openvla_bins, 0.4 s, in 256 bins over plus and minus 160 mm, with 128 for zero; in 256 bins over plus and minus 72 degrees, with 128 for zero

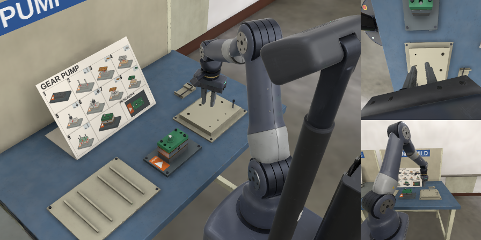R 103 -68 1477, -1 74 67, -90 -30 31, 23. Base. Camera 1081, 2 -74 -67

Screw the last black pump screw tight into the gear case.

175 102 157 129 79 84 54 128 128 128
